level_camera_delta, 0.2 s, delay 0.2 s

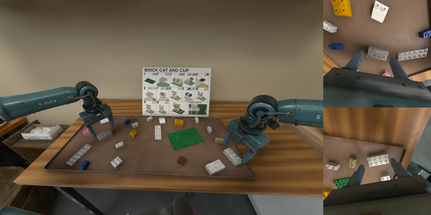R 294 388 257, 1 100 0, 33 -1 -94, 75. L -282 387 368, 0 100 0, -69 0 -72, 75. Base. Camera 441, 0 57 82, 100 0 0

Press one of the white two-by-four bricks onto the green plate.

R502502500500502500500 L500500500500500500500
